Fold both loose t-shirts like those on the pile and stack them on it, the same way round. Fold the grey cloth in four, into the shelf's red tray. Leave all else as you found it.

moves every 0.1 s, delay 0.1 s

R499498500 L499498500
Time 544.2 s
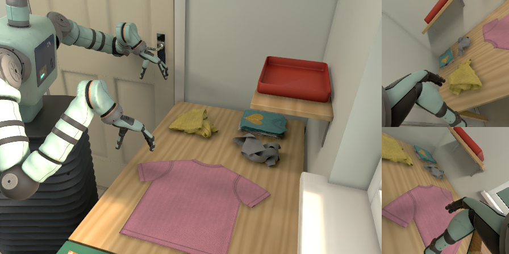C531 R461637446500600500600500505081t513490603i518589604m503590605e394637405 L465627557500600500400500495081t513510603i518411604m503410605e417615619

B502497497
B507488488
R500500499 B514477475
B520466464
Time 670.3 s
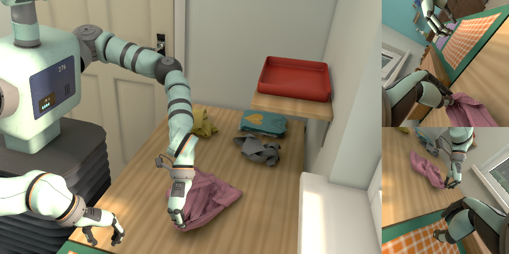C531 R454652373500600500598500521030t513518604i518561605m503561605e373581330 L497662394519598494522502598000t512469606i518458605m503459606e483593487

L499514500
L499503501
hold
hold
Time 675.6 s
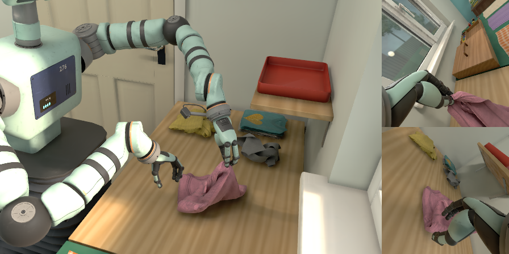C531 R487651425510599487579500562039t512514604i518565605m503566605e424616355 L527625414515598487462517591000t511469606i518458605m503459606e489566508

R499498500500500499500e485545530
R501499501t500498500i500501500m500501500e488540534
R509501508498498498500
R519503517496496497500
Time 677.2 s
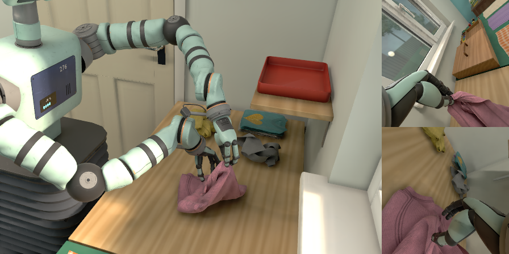C531 R518663446516595471567511573042t512512604i518566605m503566605e440626394 L527625414515598487462517591000t511469606i518458605m503459606e489566508

R499510500
R500511500
R500511500
R500510500
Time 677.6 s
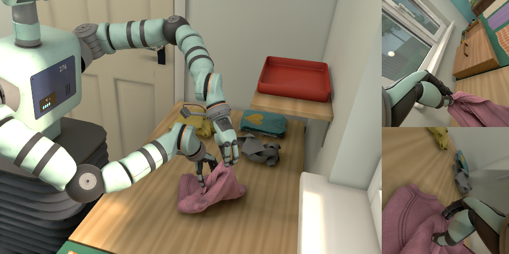C531 R518668445516595471567511573042t512512604i518566605m503566605e439628395 L527625414515598487462517591000t511469606i518458605m503459606e489566508

R500505500
R499500500
hold
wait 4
R498498499
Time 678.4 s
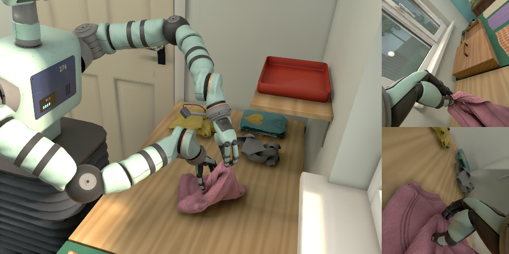C531 R518671445516595472567511573042t512512604i518566605m503566605e439628395 L527625414515598487462517591000t511469606i518458605m503459606e489566508

hold
hold
hold
R499500500t500501500i500499500m500499500
R500502501
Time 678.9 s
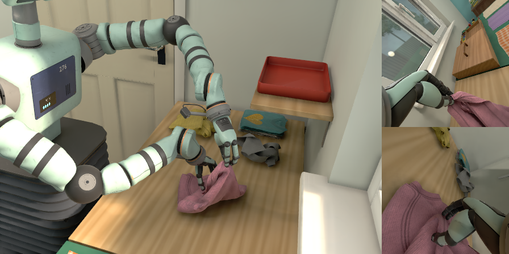C531 R518671445516595472567511573042t512512604i518566605m503566605e439629395 L527625414515598487462517591000t511469606i518458605m503459606e489566508

R500502501t501506500i499497500m500498500
R500502501t501511499i499493499m500496499
Rt501513498i499492499m500495499
Rt500509498i500494499
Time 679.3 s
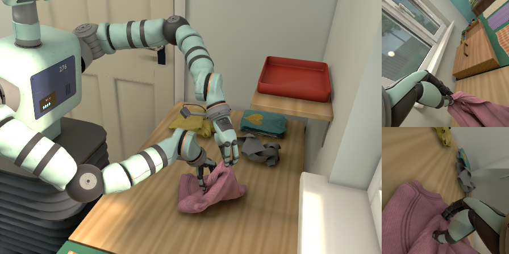C531 R519673446516595472567511573031t513519604i517562605m503564605e439629396 L527625414515598487462517591000t511469606i518458605m503459606e489566508

Rt500504500m500497500
Rt500499500i500499500
Rt500500501i500499500m500498500
Rt500502500i500498500m500497500
Rt500504500i500497500
Rt501509498i500494499m500496499
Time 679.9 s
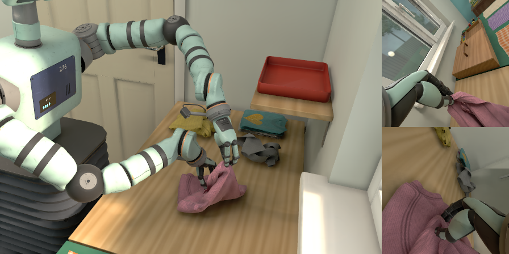C531 R519673446516595472567511573021t513524603i517557604m503559605e439629396 L527625414515598487462517591000t511469606i518458605m503459606e489566508

Ri500494499m500496499
Rt501508498i500494499m500496499
R498499500m500496500
Rt500504499i500497500
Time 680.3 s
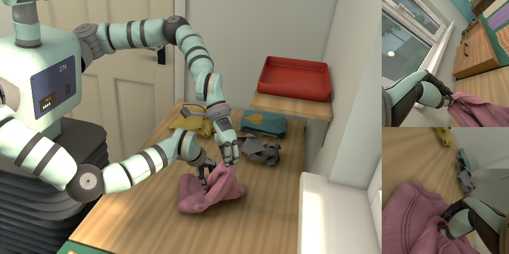C531 R519673446516595472567511573007t514533602i517551603m503554604e439629396 L527625414515598487462517591000t511469606i518458605m503459606e489566508

Rt500503499i500497500m500497500
Rt500504499i500496499
Rm500497500
Rt500505499i500496499
hold
Ri500495499m500498499
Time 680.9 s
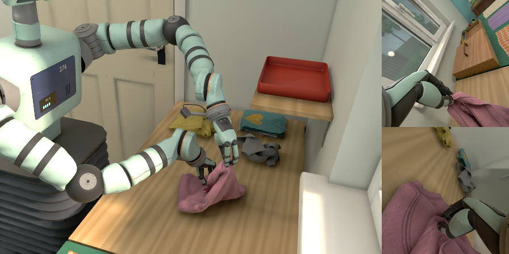C531 R518673446516595472567511573002t514535602i518549604m503550604e439629396 L527625414515598487462517591000t511469606i518458605m503459606e489566508

Rt500506498m500497499
Ri500494498
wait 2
Rt500507498
R498497499
R495492499
R491486498i499494498m500497499
R488483497
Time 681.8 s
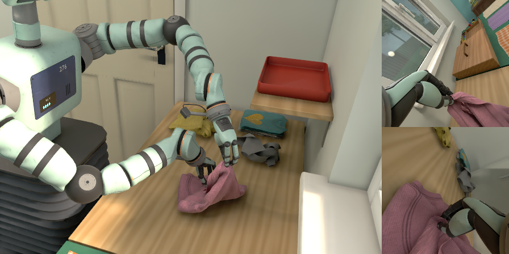C531 R518671445516595472567511573001t514535603i518548604m503549604e438629395 L527625414515598487462517591000t511469605i518458605m503459606e489566508

R488482497i499493498
R489482498t500507497e501496490
R489482498e501494489
R489482498t500508497
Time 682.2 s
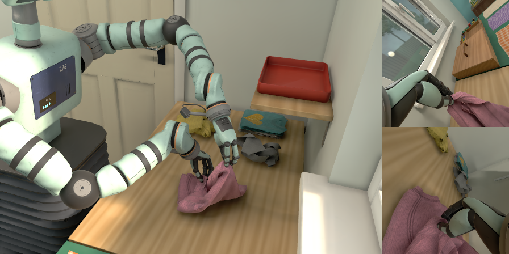C531 R513664444516595472567510573001t514534603i517548605m503548604e437629390 L527625414515598487462517591000t511469606i518458605m503459606e489566508

R489483498
R488483498
R489483498
R493490499
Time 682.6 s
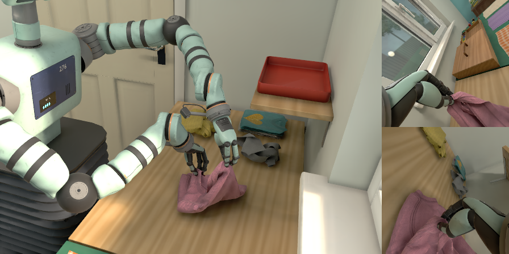C531 R508657443516595472567510573001t514534603i517548605m503548604e437628387 L527625414515598487462517591000t511469606i518458605m503459606e489566508

R498496500
hold
hold
R490487500501499500500 L499493503500501500500
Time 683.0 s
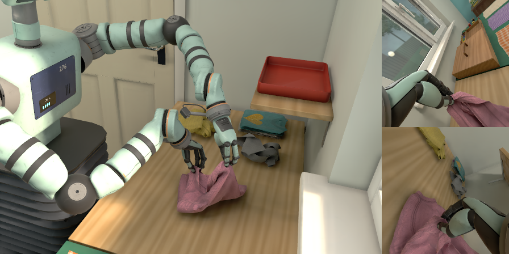C531 R507655443516595472567511573001t514534603i517548605m503548604e437628386 L527625414515598487462517591000t511469606i518458605m503459606e489566508

R482475499502499499500 L500488506500502500500
R479471499503499499500 L500487507500502500500
R479471499503499499500 L500487507500502500500
R480472499503499499500 L501488507500502500500
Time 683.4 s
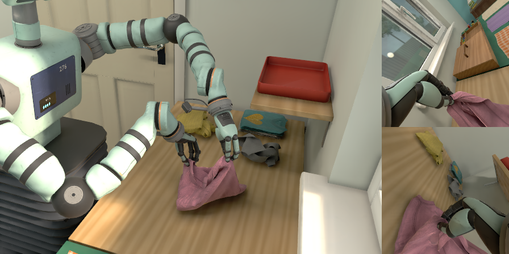C531 R501647443517595475566508574001t514534603i517548605m503548604e436627382 L527621416514598487464517592000t511469606i518458605m503459606e489565510

R480472499503499500500 L501488506500503500500
R480472498503498500500 L501487507
R480472499503498500500 L500487507500502500500
R480471499503499500500 L500487507500502500500e500498505
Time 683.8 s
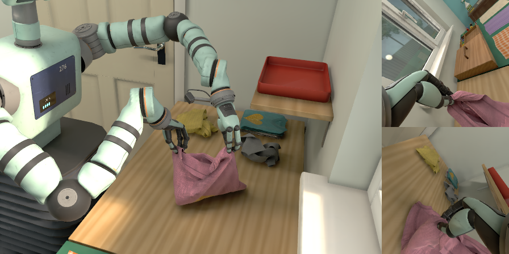C531 R493635442519596480565503576001t514534603i517548605m503548604e436624377 L528617419514598487468517593000t511469606i518458605m503459606e489564514

R480470500503499499500 L501486507500502500500e499496505
R483467502504498500500 L500481507499503500500
R486464504505498500500 L500476508499503500500
R487463504505498500500e509481497 L500475509499503500500
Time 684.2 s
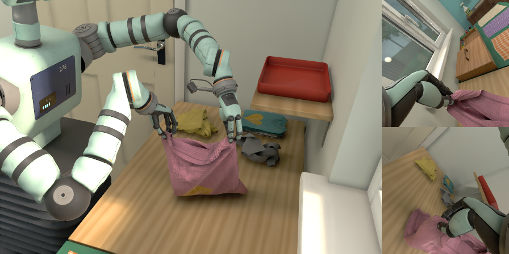C531 R485622442520597485563498578001t514534603i517548605m503548604e438618373 L529610422513598486471518594000t511469606i518458605m503459606e489562517

R488462505505497500500e509480498 L500474509499503499500
R488462505505497499500e508478497 L500474509499503499500
R487463505505498499500e507477497 L500473509499502500500
R487463505505498500500e508477498 L500473508499502500500
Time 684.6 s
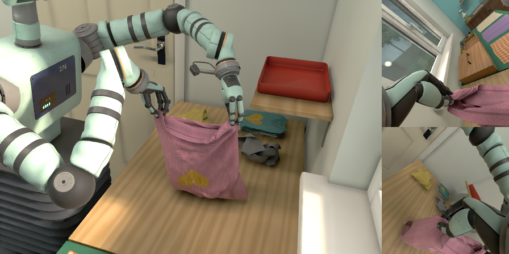C531 R480605444522597494560492580001t514535603i517548605m503548604e442608372 L530599425513598484476519595000t511469606i518458605m503459606e488559521

R488463504505497500500 L500473508499503500500
R491465504505497500500 L500473508499503499500
R494467505505498500500 L499472507498502498500
R495468505505498500500e505485504 L498471506498502498500
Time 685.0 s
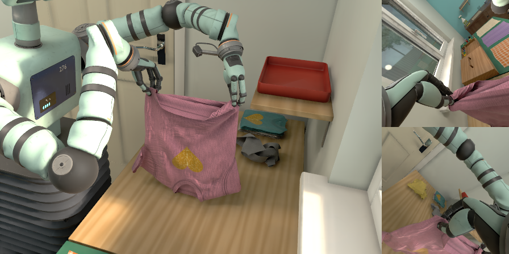C531 R475590447522598502557486581001t514535603i517548605m503548604e445596371 L530588429513597481480521596000t511469606i518458605m503459606e487556524

R494468506505498500500 L498470506499503498500
R494469506505498500500 L499471506499503498500
R495469505505498500500 L499472506499502498500
R495469504505498500500e504486506 L499471506499502498500
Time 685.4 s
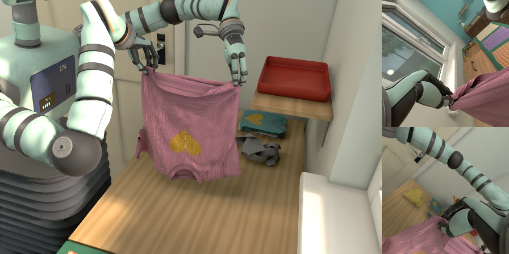C531 R473576449522597510554480581001t514535603i517548605m503548604e447587372 L530575432515596479484524596000t512469606i518458605m503459606e486553526

R495470504505498500500 L499473505499502498500
R497482503 L499483503
R498493501 L498493501
hold
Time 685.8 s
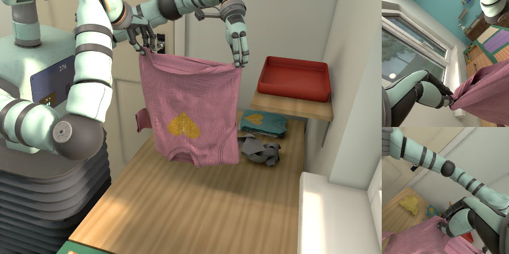C531 R472565451521596516552475581001t514535603i517548605m503548604e449580374 L530565434517596477487525596000t512469606i518458605m503459606e485550525

L499499500
hold
hold
R498499501
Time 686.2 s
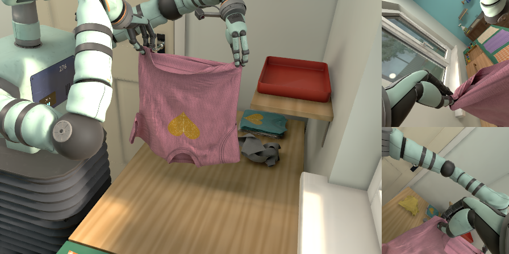C531 R472565451521596516552475581001t514535603i517548605m503548604e449580374 L530565434517596477487525596000t512469606i518458605m503459606e485550525

L498498499
R498499500
hold
hold
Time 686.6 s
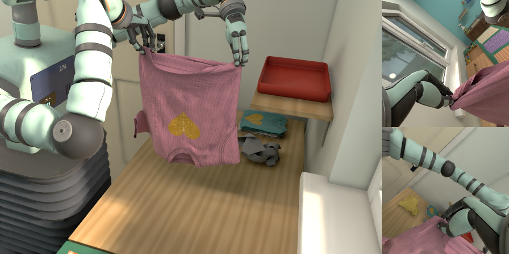C531 R472565451521596516552475581001t514535603i517548605m503548604e449580374 L530565434517596477487525596000t512469606i518458605m503459606e485550525

hold
hold
hold
hold
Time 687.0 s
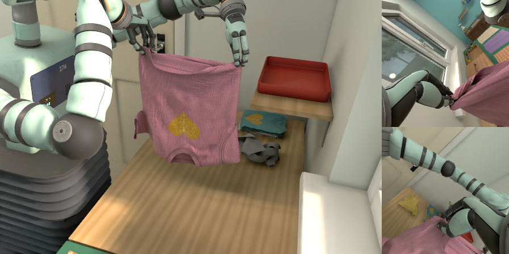C531 R472565451521596516552475581001t514535603i517548605m503548604e449580374 L530565434517596477487525596000t512469606i518458605m503459606e485550525

hold
hold
hold
hold
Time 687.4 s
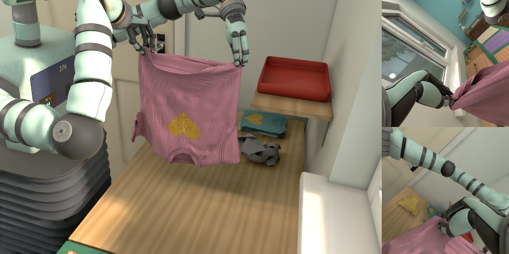C531 R472565451521596516552475581001t514535603i517548605m503548604e449580374 L530565434517596477487525596000t512469606i518458605m503459606e485550525

hold
hold
R501499513 L503499512
R504500526 L507500525e499503516
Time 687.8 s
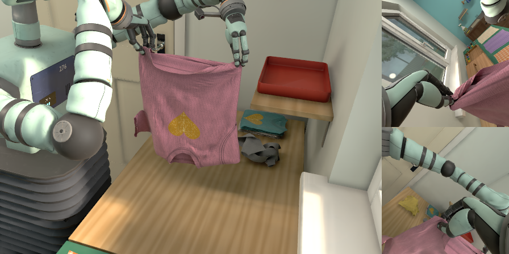C531 R472565451521596516552475581001t514535603i517548605m503548604e449580374 L530565434517596477487525596000t512469606i518458605m503459606e485550525

R505500532 L509500531499500500500e498503519
R505500533 L509500532
R504500532e509502527 L508500530
R504500530501500499500 L508500528
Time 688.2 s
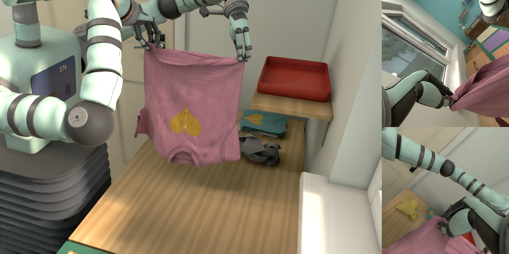C531 R474566464521597516553475581001t514535603i517548605m503548604e453578384 L534566446517596476487526596000t512469606i518458605m503459606e484551534

R504500529 L508499528
R504500529 L508500528
R505503529e503497519 L507503527501500499500
R507506529e501492512 L507507527502500499500
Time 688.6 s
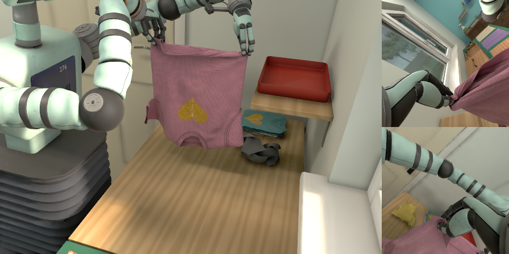C531 R477566477521596516552475581001t514535603i517548605m503548604e455577396 L538566459517596476487526596000t512469606i518458605m503459606e482554542

R507507528501499499500e500489509 L508508527503500499500
R507508527e501494514 L508508526
R508508527502500499500e502502520 L508507526502500499500
R507509525 L507509525503499498500
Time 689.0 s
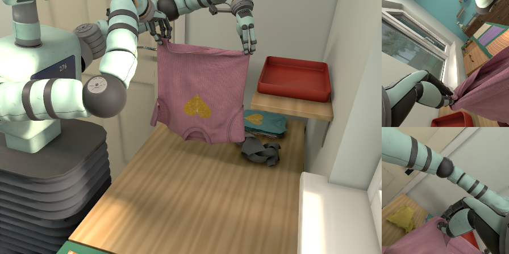C531 R480570490521596517552474582001t514535603i517548605m503548604e456573402 L542570472518596479488524596000t512469606i518458605m503459606e481556548

R503517515 L503517515503499498500
R499525505501500499500 L500525504503500499500
R498528499 L499528498503500499500
R498529496501500499500 L498528495503500498500e501508503
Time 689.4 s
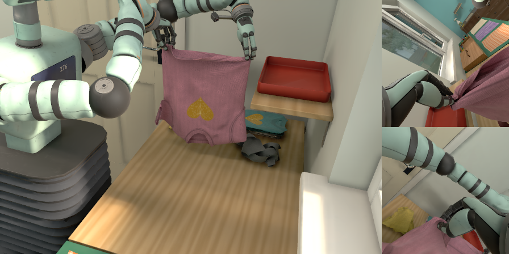C531 R483578498522596518552473581001t514535603i517548605m503548604e456578406 L544578479520596483487520597000t512469606i518458605m503459606e480560552

R495527490 L495526489503500498500
R492524483 L492523483
R491523478501500500500 L491523479
R491522477e493527479 L491522477501500499500
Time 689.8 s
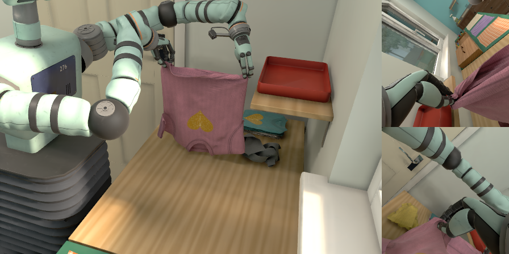C531 R482591494523595519552471581001t514535603i517548605m503548604e455589400 L543591475522597486487517598000t512469606i518458605m503459606e480563553

R491522478 L492523477502500499500
R491523479 L492523478
R492523479 L491522478501500499500
R491523479500500500500 L491522478
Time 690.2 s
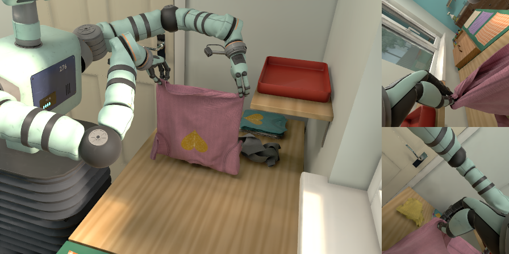C531 R479602484523595520552470580001t513535603i517548605m503548604e452600391 L540602465523597488487515598000t512469606i518458605m503459606e483566549

R491523478 L492522479501500499500e507504485
R492523478 L492523478e507505484
R491522477500500500500 L491522477501500499500
R491522477 L491522477501499499500
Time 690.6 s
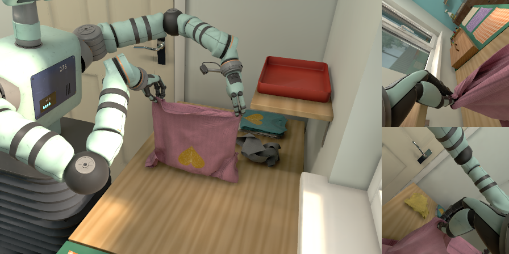C531 R475613475523595521551470580001t513535603i517548605m503548604e445610381 L537613456524597490488513598000t512469606i518458605m503459606e486569544

R491523477 L491522476501499499500
R491523477500500500500 L491522476501500499500
R490523477 L491523476501500499500
R491523477e470519480 L491523477501500499500
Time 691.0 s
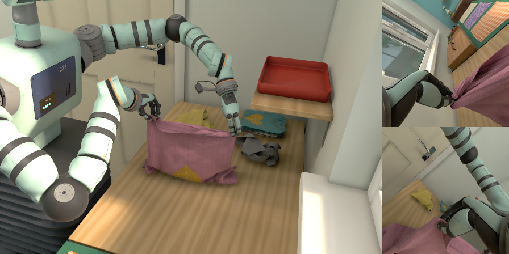C531 R472624464524595521551469580001t513535603i517548605m503548604e436620371 L534624445525597492487512598000t512469606i518458605m503459606e489572536

R491523477500500500500 L491522477501500499500
R491523477 L491522477501500499500
R491523477500500500500 L491523477501500499500
R491522477 L491523476501500499500
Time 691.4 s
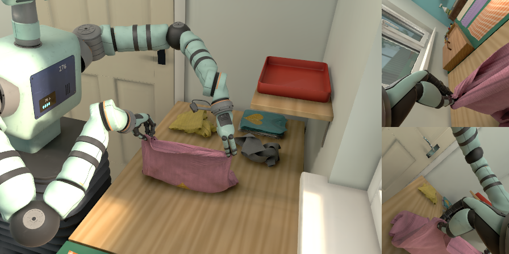C531 R469635453524595521551469580001t513535603i517548605m503548604e422627362 L530635435526596494487510599000t512469606i518458605m503459606e491576526

R491522475500500500500 L491523476501500499500
R490523474 L490522475501500499500
R490522474500500500500 L489521474502500498500
R490522475 L490522474
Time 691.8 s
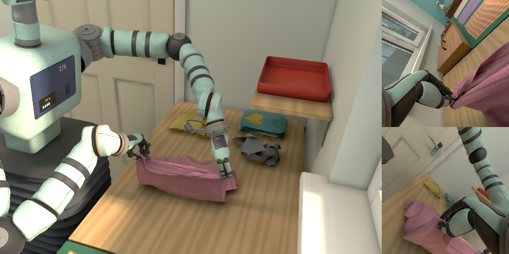C531 R465646442524595522551468580001t513535603i517548605m503548604e407630353 L527646423526596496487508599000t512469606i518458605m503459606e491582514

R490522475500500500500 L491522474501500499500e494515468
R491522474 L490521474501500499500
R491522474500500499500 L490521474501500498500
R490522475e474492489 L491521475501500498500
